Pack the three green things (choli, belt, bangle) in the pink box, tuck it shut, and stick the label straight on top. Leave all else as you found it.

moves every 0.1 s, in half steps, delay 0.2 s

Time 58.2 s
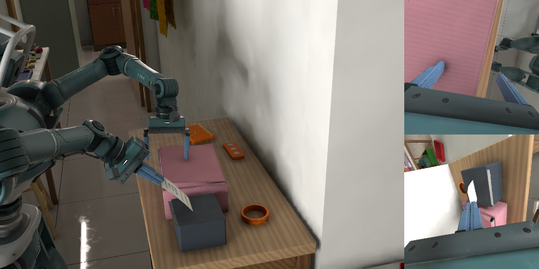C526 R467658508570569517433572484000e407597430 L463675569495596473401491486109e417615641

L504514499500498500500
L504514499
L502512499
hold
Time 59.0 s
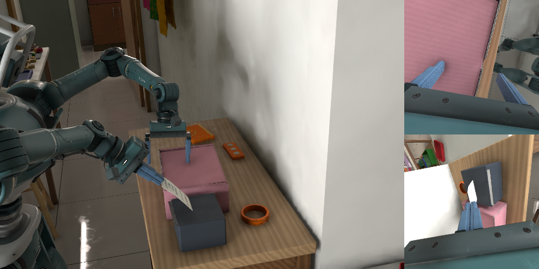C526 R466658508570569517433572484000e407596431 L464678569496596473401492485109e417616640

R520496625500504500500e552476628 L559482519493500496460
R519494620500504500500e543490625 L564488516492500493460
R519496620500504500500e536502621 L566490515490500493460
R521496621500504500500e526508620 L568490518490498493460
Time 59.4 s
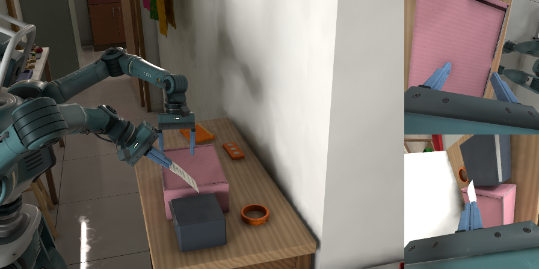C526 R471658532571569514432572486000e420591456 L473672572498595470401493485079e418616639

R520498618e517514615 L567490520492498493460
R513508600501502498500 L566488517492498493460
R506520573501502498500 L564488515492500491460
R500538537 L547492511495500494466
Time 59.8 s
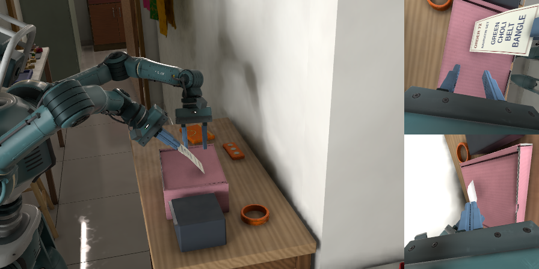C526 R475657559570570512431571488000e426592482 L488670576503593463401497485043e422619636

R493550510 L527496506497500497500
R488552499 L513498504
R486546498 L504500501
R488540497
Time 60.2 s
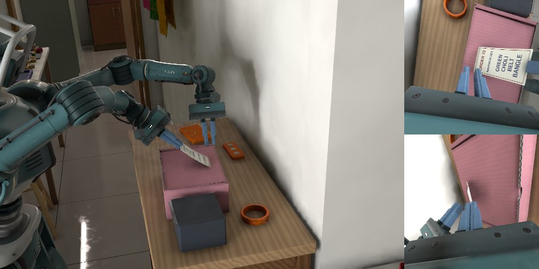C526 R475665569571570511431572489000e428598493 L498668578506591458401499485007e425621631

R490534497
R492528498
R494520498
R496512499
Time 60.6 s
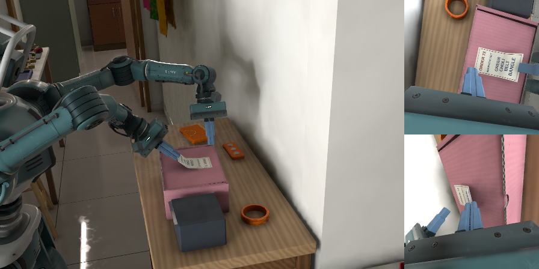C526 R472674568571569512432572489000e429601495 L498668578506591458401500485000e425621631

hold
hold
hold
L495508490
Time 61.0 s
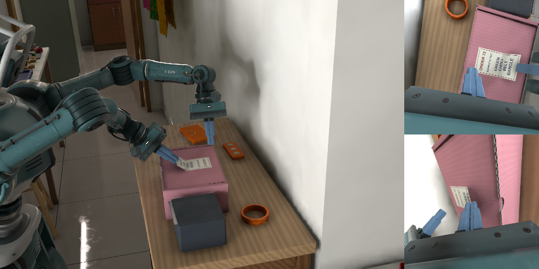C526 R471676568572569512432573489000e430602495 L498668578506591458401500485000e425621631

L486522471
L481532457
L479534457
L484532468
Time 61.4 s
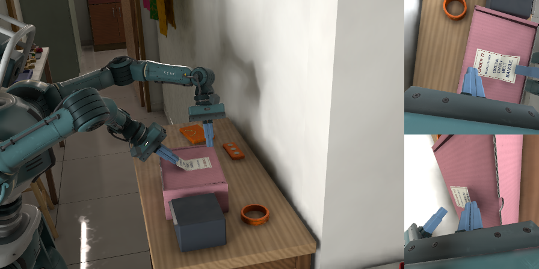C526 R471676568572569512432573489000e430602495 L497670575506591458401500485000e425621631

L494528486
L499522496
L500516500
hold
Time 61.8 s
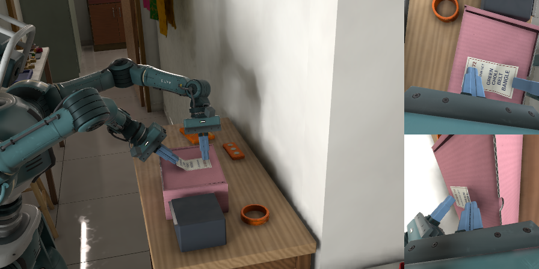C526 R471676568572569512432573489000e430602495 L493677569507591458401500485000e426623631

L501506502
hold
hold
R500500500499502502512
R498496499
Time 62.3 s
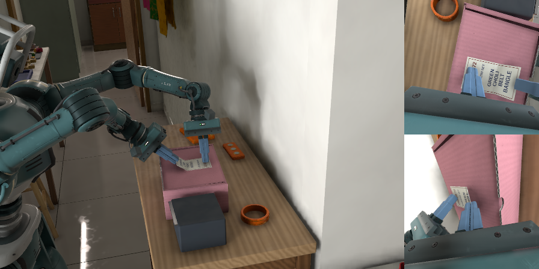C526 R471676568572569512432573489000e430602495 L493678568507591458401500485000e426624631

R488484497499500502500
R471474494504496501500
R456480487513490500500
R451498482521482500500e500486444
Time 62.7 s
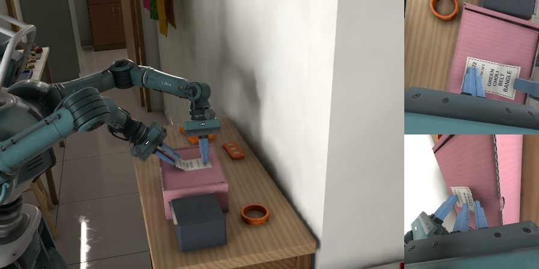C526 R470675568571569511432572489012e429602495 L493678568506590458401500485000e426624631

R446514478527474500500
R443524475531472501500
R456536481525478501500
R476546491514486502500
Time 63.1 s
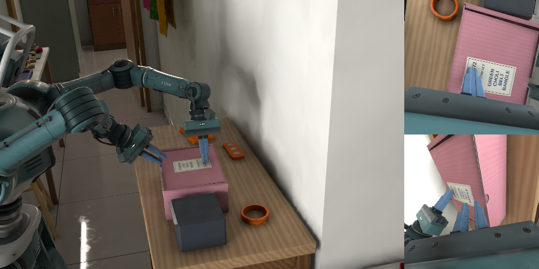C526 R459674564569566530433574491012e430599483 L493678568506590458401500485000e426624631

R494552500506494502500
R506548502
R516528503e508520509
R520510502e501502502
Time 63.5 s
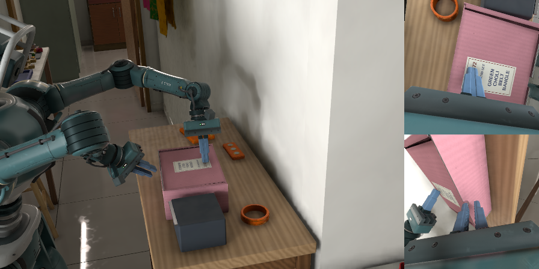C526 R453683561564562546433574493012e434609474 L493678568506591458401500485000e426624631

R514502502e500498500
hold
hold
hold
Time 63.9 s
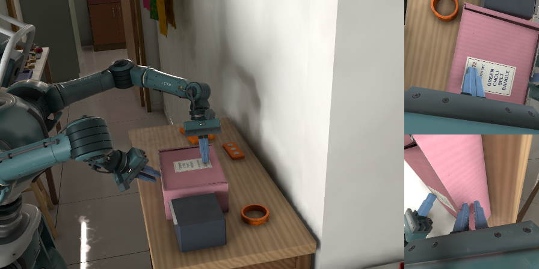C526 R455686562564562546433574493012e435611475 L493678569507591458401500485000e426624631

L492508498
L480510496
L468512495
L462512495
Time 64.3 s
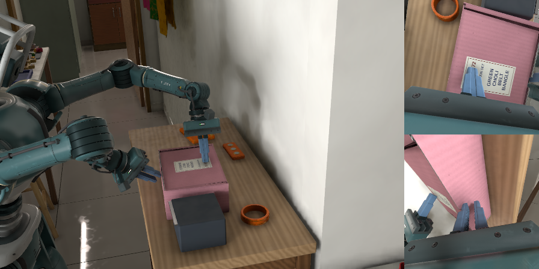C526 R455686562564562546433574493012e435611475 L493678569508590458401501484000e425624632

L460512495
L460512493
L460514493
L459512492
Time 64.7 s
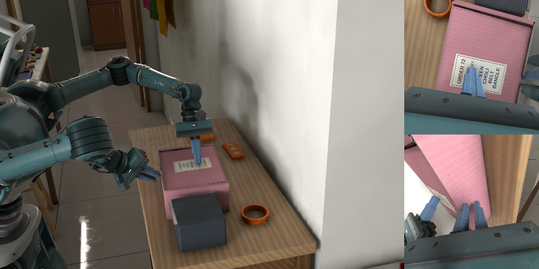C526 R455686562563562546433574493012e435611475 L487678568509591458401502484000e423623636

L459512492
L460514493
L460512493
R506498502501500498500 L459512492
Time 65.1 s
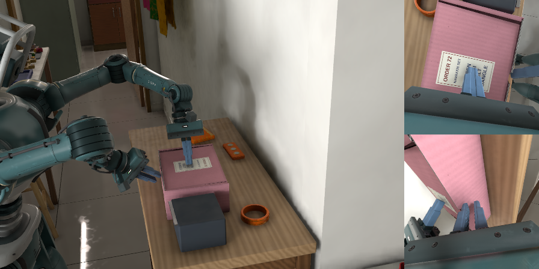C526 R455686562563562546433574493012e435611475 L480678567509591458401502484000e420622640

L459512492
L459512492
L466512494
L478512496
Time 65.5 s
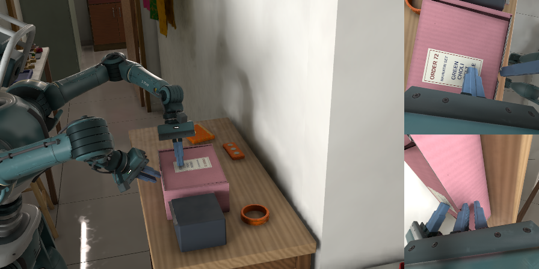C526 R455687562563562546433574493012e435611475 L472679565509591459401503484000e416621643

hold
hold
R482480482497500518540 L489482501499500504540
R461460462494500534540 L486454506499500504540
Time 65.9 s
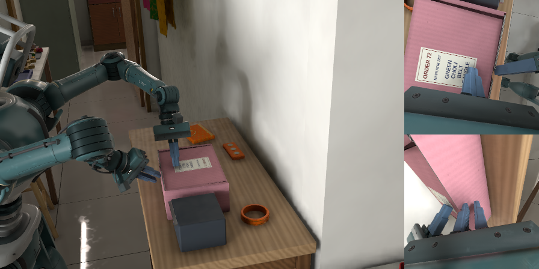C526 R455686562564562546433574493012e435611475 L471679565509591459401502484000e416620644

R460448451496500536540e455422441 L480438519499500502540
R474446445495500530540e448428437 L469446535499500502540
R487444444497500526540e444440434 L466452544499500502540
R490444443497500524540e445454432 L465456548500500500540
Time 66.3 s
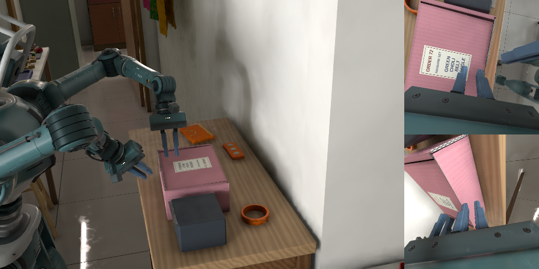C526 R449678553549575544419558491017e429600466 L467670568507591458401500484025e413618646

R491444439497500524540 L464456546500502500540
R491448445496498522540 L465458542500502500533
R495468467498498514500 L478474525
R499490489
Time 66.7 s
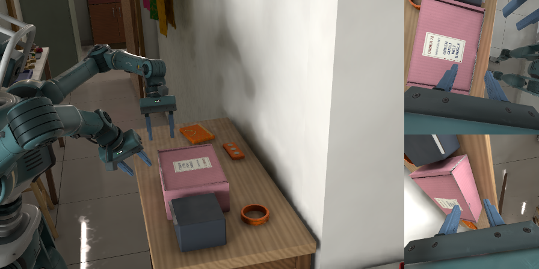C526 R447666540535584542410543490053e418590451 L459660578507590458401501485061e403616654

hold
R500502500
hold
hold
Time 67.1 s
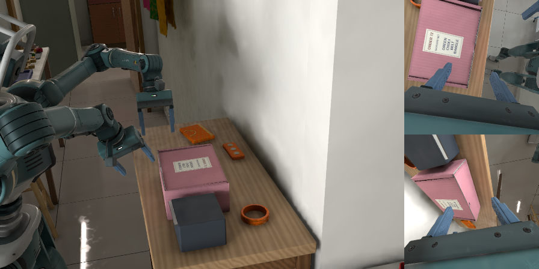C526 R447663538531586541409539489080e415591445 L457657581507590458401501485080e400616657

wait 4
L499500502
hold
hold
hold
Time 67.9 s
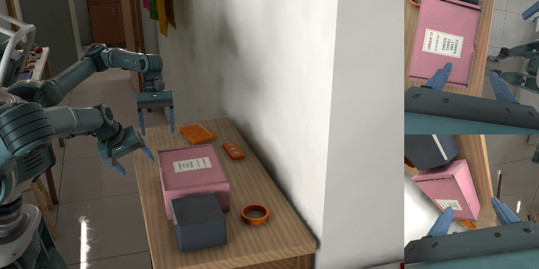C526 R447663538531586541409539489080e415591445 L457658581507591458401500485080e400616657

hold
hold
hold
hold
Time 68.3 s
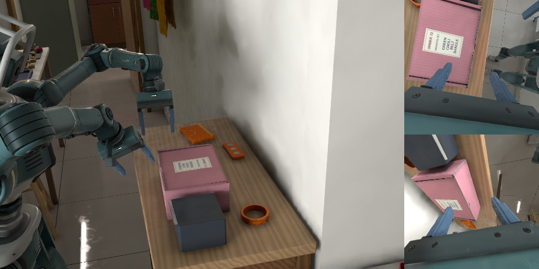C526 R447663538531586541409539489080e415591445 L457658581507591458401500485080e400616657

done
